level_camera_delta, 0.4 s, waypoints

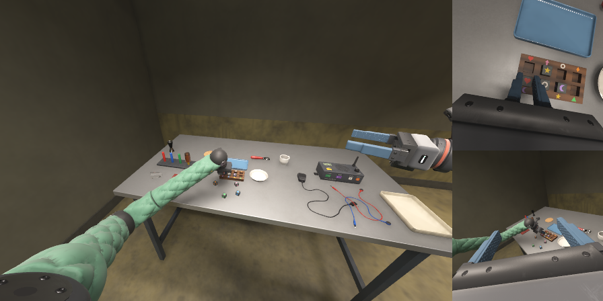R 335 171 354, -73 7 67, 68 7 73, 110. L -18 579 738, 9 85 52, 98 0 -18, 20. Camera 615, 0 50 87, 100 0 0

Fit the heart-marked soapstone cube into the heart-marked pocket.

R500500500 L501498501500500500490
